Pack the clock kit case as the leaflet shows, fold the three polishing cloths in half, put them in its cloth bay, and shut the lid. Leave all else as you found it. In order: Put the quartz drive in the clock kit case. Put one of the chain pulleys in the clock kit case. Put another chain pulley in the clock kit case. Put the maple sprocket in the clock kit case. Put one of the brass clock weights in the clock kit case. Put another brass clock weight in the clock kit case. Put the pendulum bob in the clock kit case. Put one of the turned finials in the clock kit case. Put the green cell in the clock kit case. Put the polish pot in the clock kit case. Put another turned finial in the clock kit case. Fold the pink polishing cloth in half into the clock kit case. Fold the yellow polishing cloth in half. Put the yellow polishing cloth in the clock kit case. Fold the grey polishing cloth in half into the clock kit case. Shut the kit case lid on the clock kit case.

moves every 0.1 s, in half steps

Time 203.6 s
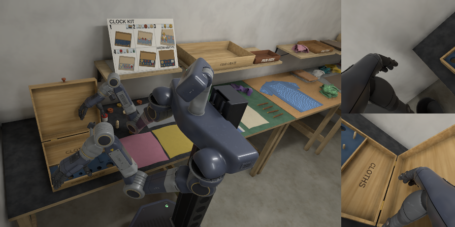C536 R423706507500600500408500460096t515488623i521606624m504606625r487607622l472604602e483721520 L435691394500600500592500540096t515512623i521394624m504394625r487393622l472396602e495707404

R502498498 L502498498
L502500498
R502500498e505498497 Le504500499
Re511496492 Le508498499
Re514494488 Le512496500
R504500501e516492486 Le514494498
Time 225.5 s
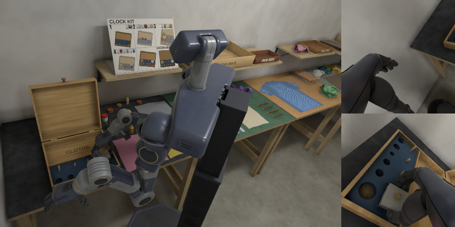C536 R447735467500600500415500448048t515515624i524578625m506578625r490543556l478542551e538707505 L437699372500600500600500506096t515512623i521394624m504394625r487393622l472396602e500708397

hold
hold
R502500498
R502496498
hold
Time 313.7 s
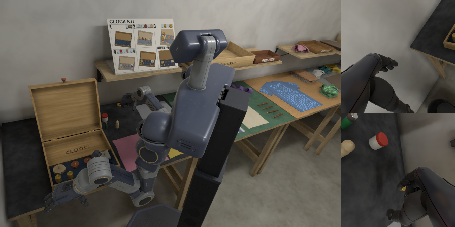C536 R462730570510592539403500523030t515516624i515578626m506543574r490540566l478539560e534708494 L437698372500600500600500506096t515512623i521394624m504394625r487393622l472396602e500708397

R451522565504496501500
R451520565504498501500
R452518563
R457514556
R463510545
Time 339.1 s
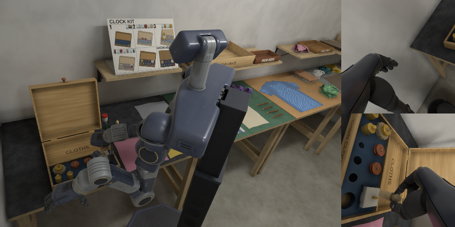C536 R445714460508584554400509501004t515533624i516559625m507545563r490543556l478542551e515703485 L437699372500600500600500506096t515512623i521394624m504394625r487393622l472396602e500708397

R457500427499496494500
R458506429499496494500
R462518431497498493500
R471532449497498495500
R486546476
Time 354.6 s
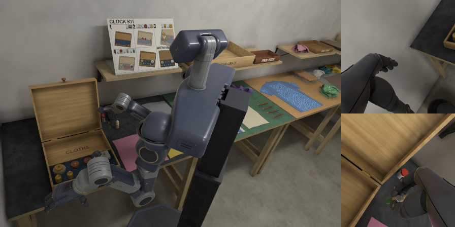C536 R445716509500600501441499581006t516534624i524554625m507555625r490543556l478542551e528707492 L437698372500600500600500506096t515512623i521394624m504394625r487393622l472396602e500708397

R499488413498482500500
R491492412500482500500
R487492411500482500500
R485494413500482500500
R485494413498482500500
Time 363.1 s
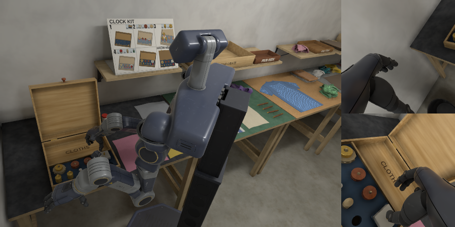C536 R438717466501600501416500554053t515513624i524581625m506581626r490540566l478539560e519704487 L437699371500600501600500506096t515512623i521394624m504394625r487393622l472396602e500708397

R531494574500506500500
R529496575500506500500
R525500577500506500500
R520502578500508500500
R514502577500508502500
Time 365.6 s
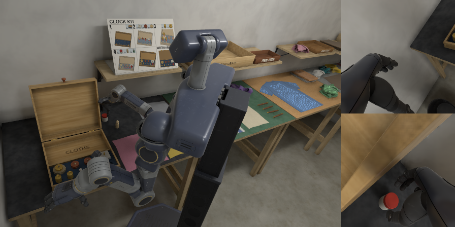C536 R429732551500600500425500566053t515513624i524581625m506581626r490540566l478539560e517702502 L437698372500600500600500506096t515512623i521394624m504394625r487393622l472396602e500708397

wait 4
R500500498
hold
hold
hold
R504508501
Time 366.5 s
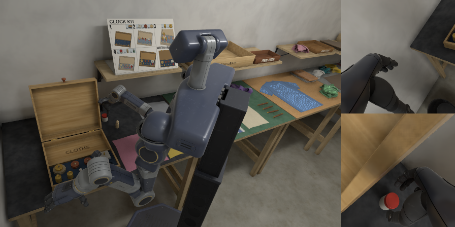C536 R429732550500600500425500566053t515513624i524581625m506581626r490540566l478539560e517702502 L437698372500600500600500506096t515512623i521394624m504394625r487393622l472396602e500708397

R504518503
R504522503
R502520500
R502512498
R502504498
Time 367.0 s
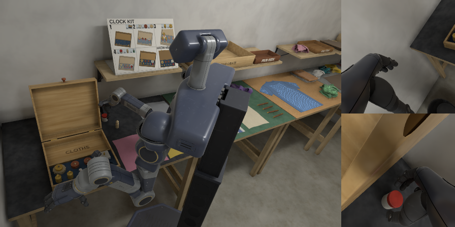C536 R429737551500600500425500566053t515513624i524581625m506581626r490540566l478539560e518703502 L437698372500600500600500506096t515512623i521394624m504394625r487393622l472396602e500708397

hold
hold
Rt500506500i500495500m500495500
hold
Ri500495500m500495500
Rt500504500i500495500m500494500
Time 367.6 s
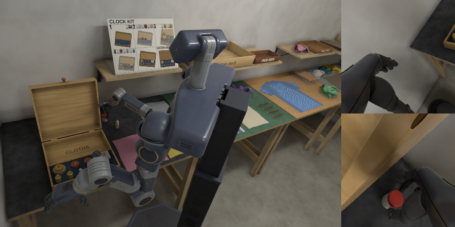C536 R429737551500600500425500566043t515518624i524576625m506576626r490540566l478539560e519703502 L437698372500600500600500506096t515512623i521394624m504394625r487393622l472396602e500708397

Rt500504500i500495500m500494500
Ri500495500m500494500
Rt500504500i500495500m500494500
Rt500504500i500495500m500494500
Rt499500500i500495500m500499499
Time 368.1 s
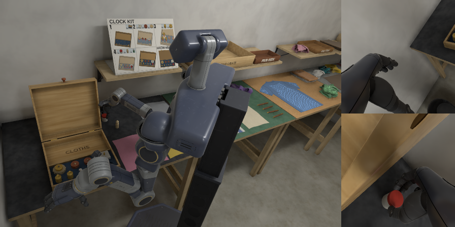C536 R429737551500600500425500566032t516521625i524569625m506568626r490540566l478539560e519703502 L437698372500600500600500506096t515512623i521394624m504394625r487393622l472396602e500708397

Rt500501500i500499500m500498499
Rt500507498i500499499m500496498r500500499l501500499
Rt501514497i499497499m500494498r500500497l501500497
Rt501514497i499495499m500493498
Rr500500497
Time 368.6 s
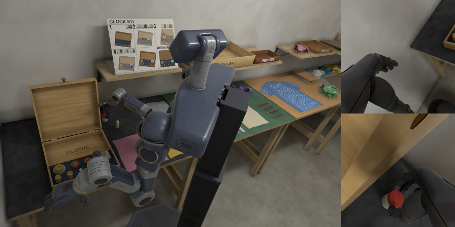C536 R429737551500600500425500566030t516523624i524569625m506568625r490540563l479540557e519703502 L437698372500600500600500506096t515512623i521394624m504394625r487393622l472396602e500708397

Ri499494499r500500497l500500498
Rl501500498
Rt500513498r500500497l501501498
Rm500493498r500500497l500501498
hold
R502490498t501513497r500501497l500500498
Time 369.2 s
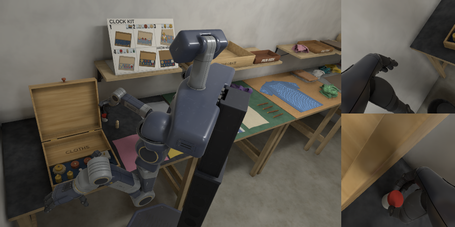C536 R429737550500600500425500566030t515523625i523568625m506568626r490540559l479541554e519703502 L437698372500600500600500506096t515512623i521394624m504394625r487393622l472396602e500708397

R505476493
R514466478l500501498
R527464458
R537466441r499501499
R541470433t500514497m500492497
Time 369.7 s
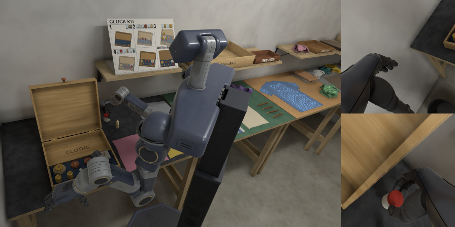C536 R435728540499600500425499566030t516523624i523569625m506568626r490541556l478541552e523705498 L437698372500600500600500506096t515512623i521394624m504394625r487393622l472396602e500708397

R541474429500498498500i499494498r499502499
R542474427500492498500
R540474427498488500500
R540474427498486500500
R540474427498484500500
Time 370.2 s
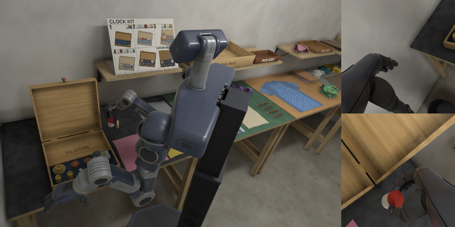C536 R446721521500600500419500559030t515523624i523568625m506568625r490543556l478542551e534708493 L437699372500600500600500506096t515512623i521394624m504394625r487393622l472396602e500708397

R540474427500482500500
R536478427500480498500
R532482424498480498500
R528486425498476500500
R525490427500472500500
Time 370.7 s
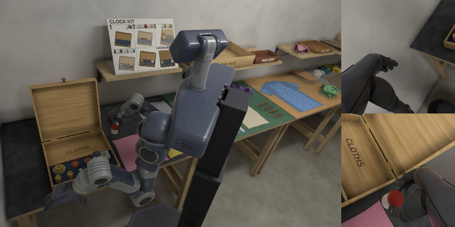C536 R454716501500600500409500542030t515523624i523568625m506568625r490543556l478542551e542709490 L437699372500600500600500506096t515512623i521394624m504394625r487393622l472396602e500708397

R523492429500470500500
R521496428498470500500
R520498426498470500500
R518496426500470500500
R517496430500470500500
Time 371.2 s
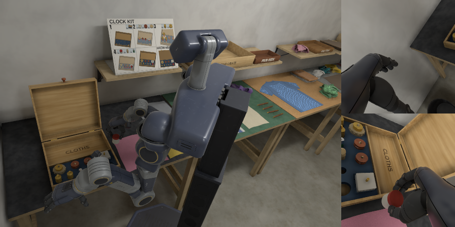C536 R459715481500600500401500514030t515523624i523568625m506568625r490543556l478542551e548708489 L437699372500600500600500506096t515512623i521394624m504394625r487393622l472396602e500708397

R512498433500470500500
R507502430498472500500
R497504425498472500500
R489510425500474500500
R483520429500476500500
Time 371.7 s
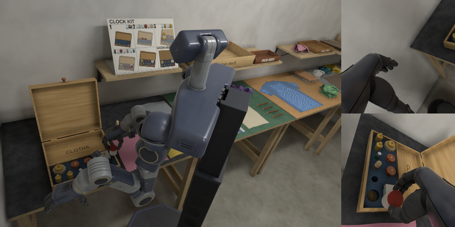C536 R458717461500600501401500488030t515523624i523568625m506568625r490543556l478542551e545709490 L437699372500600500600500506096t515512623i521394624m504394625r487393622l472396602e500708397

R484532445498480500500
R490544472
R499546492
R502538498500500502500
R502524500
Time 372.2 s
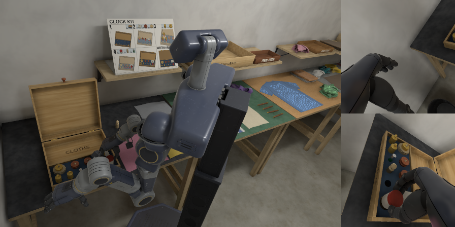C536 R456728455500600500402500481030t515523624i523568625m506568625r490543556l478542551e546709490 L437698372500600500600500506096t515512623i521394624m504394625r487393622l472396602e500708397

R502510502
hold
hold
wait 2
R502500500500500498500
R500502500
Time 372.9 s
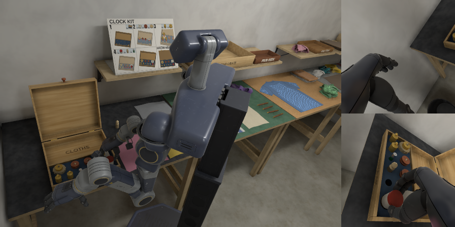C536 R456729455501600500402501482030t515523624i523568625m506568625r490543556l478542551e547709490 L437699372500600501600500506096t515512623i521394624m504394625r487393622l472396602e500708397

R500506500500500498500
R500508500
R502510500
R502512502
R502512502
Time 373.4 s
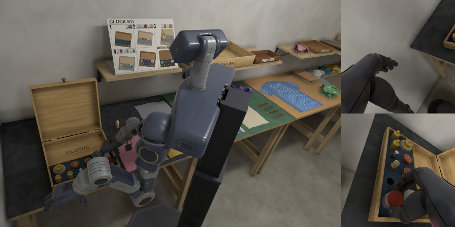C536 R456732455502600500402502482030t515523624i523568625m506568625r490543556l478542551e547709490 L437699372500600501600500506096t515512623i521394624m504394625r487393622l472396602e500708397

R502512500
R502510500
R502508500
R502506500
R502504500
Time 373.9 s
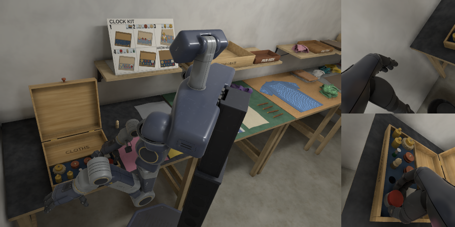C536 R456734455502600500402502482030t515523624i523568625m506568625r490543556l478542551e548708490 L437699372500600500600500506096t515512623i521394624m504394625r487393622l472396602e500708397

hold
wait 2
Rt500507499i500497500m500496499
Rt499500500i500499500m500499500
Rt500499500i500502500m500502500
Rt500498500i500503500m500503500
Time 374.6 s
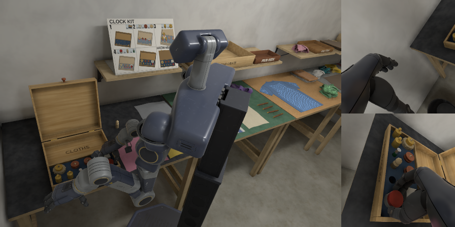C536 R456735455502600500402502482033t515521625i524569625m506569626r490543556l478542551e548708490 L437699372500600500600500506096t515512623i521394624m504394625r487393622l472396602e500708397

Rt500497500i500504500m500504500
Ri500503500
Rt500498500m500504500r500499502l500499502
Rr501497503l500498504
Rt500501500i500501500r500498506l500499503
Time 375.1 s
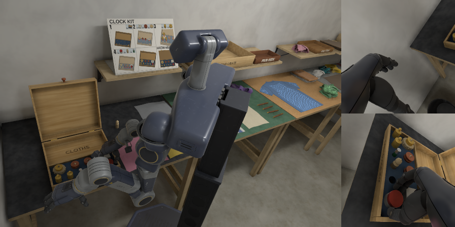C536 R456735455502600500402502482040t515519625i524573625m506574626r490541558l478541553e548708490 L437699372500600500600500506096t515512623i521394624m504394625r487393622l472396602e500708397

Rr500499504l501498503
R502496500l501498503
R502490500r500501504
R502480500l501500502
R502470500r500500502
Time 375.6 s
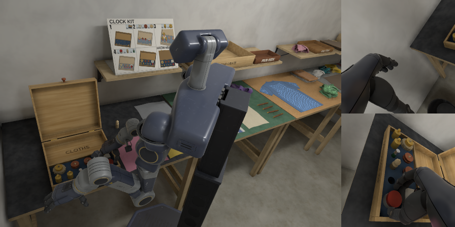C536 R456732455502600500402502482040t515519625i524574625m506575626r490541564l479538558e548708490 L437699372500600500600500506096t515512623i521394624m504394625r487393622l472396602e500708397

R502462500r500500502l500501501
R502456500l500500501
R502458498r500499501l500500501
R502466498500500498500l500500501
R502476500
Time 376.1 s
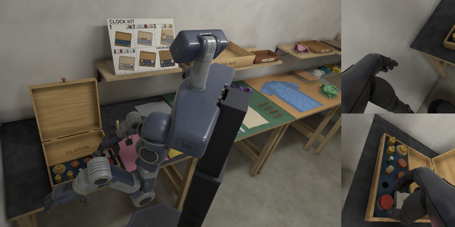C536 R456722455502600500402502482040t515519625i524574625m506575626r490540566l479539559e542708490 L437699372500600500600500506096t515512623i521394624m504394625r487393622l472396602e500708397

hold
hold
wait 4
R502498502
hold
hold
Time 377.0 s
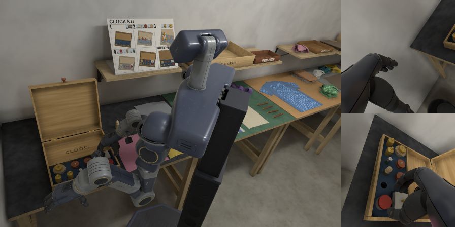C536 R456721455502600500402502482040t515519625i524574625m506575626r490540566l478539559e541708490 L437699372500600500600500506096t515512623i521394624m504394625r487393622l472396602e500708397

R502500500
R502500502
R502498516500506502500
R503496535500512502500
R503494557500518500500
R503492573500522500500
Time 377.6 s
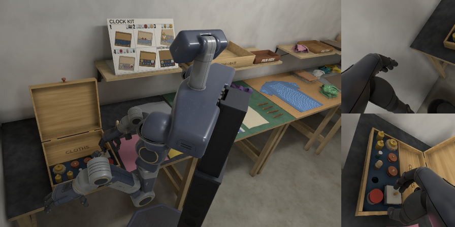C536 R456720465502600500400502492040t515519625i524574625m506575626r490540566l478539559e543709490 L437699372500600501600500506096t515512623i521394624m504394625r487393622l472396602e500708397

R504492582500526502500
R503492585502528502500
R503492587502528502500
R501494587500528500500
R499498587500526500500
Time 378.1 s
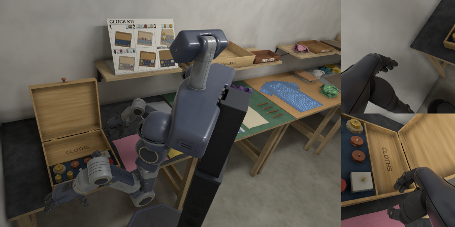C536 R456718488501600499402501518040t515519625i524574625m506575626r490540566l478539559e547709489 L437699372500600501600500506096t515512623i521394624m504394625r487393622l472396602e500708397

R497498587502524500500
R497500587502522500500
R495504586500520500500
R493504586500520502500
R491506586502520500500
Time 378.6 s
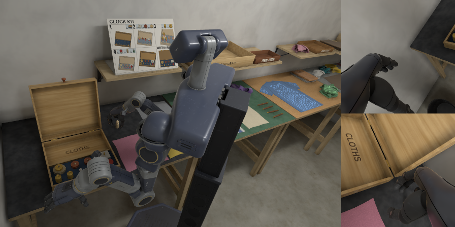C536 R454719512500600500407500537040t515519625i524574625m506575626r490540566l478539559e544709489 L437699372500600500600500506096t515512623i521394624m504394625r487393622l472396602e500708397

R491506586502518500500
R493506586500518500500
R493510586500520500500
R492516580502520500500
R496530554502514502500
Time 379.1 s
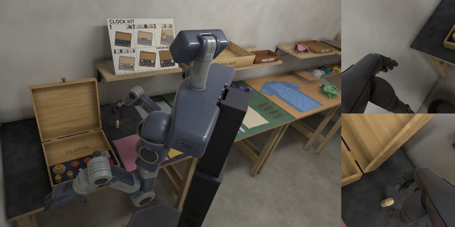C536 R451723534500600500415501553040t515519625i524574625m506575626r490540566l478539559e536708492 L437698372500600500600500506096t515512623i521394624m504394625r487393622l472396602e500708397

R500544526
R503542509
R502530502
R502516500
R502506498
